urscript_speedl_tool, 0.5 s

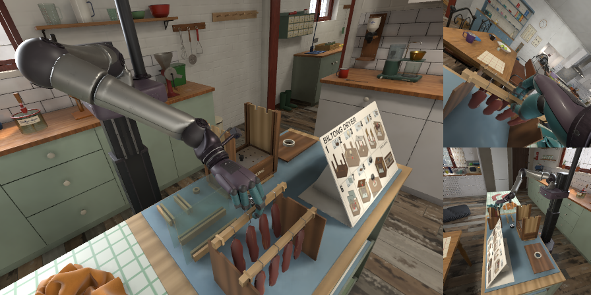R 46 391 360, 24 93 -29, 60 -38 -70, 7, tips 14 36 124, 24 57 125, 6 58 124, -10 42 56, -22 42 51. Base. Camera 597, -4 51 86, 100 8 0

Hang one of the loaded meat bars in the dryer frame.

speedl(in_tool([0.000, 0.003, -0.006, 0.00, 0.00, 0.00]), a=5)
rq_move(255)
set_thumb([0.000, 0.000, 0.000])
set_index([0.000, 0.000, 0.000])
set_middle([0.000, 0.002, 0.001])
set_ring([0.000, 0.002, -0.002])
set_little([0.000, 0.000, 0.000])
set_base([0.000, 0.000, 0.000])
